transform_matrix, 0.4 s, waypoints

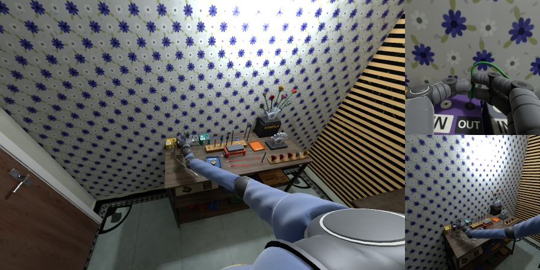R 1125 -217 119, 99 -15 -7, -15 -99 3, 1, tips 0 -13 158, 15 8 161, -15 12 160. Base. Head -20 38. Camera 139 -35 897, 73 -27 -62, -34 -94 0
matrix: 0.070 -0.150 0.986 1.125 0.022 -0.988 -0.152 -0.217 0.997 0.033 -0.066 0.119; gripper: 0.001; thumb: 0.000 -0.013 0.158; index: 0.015 0.008 0.161; middle: -0.015 0.012 0.160
base: 0.000 0.000 0.000
head: -0.352 0.666

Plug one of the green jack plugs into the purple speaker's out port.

matrix: 0.074 -0.149 0.986 1.125 0.027 -0.988 -0.152 -0.217 0.997 0.038 -0.069 0.112; gripper: 0.000; thumb: 0.000 0.003 0.148; index: 0.015 -0.008 0.152; middle: -0.015 -0.002 0.152
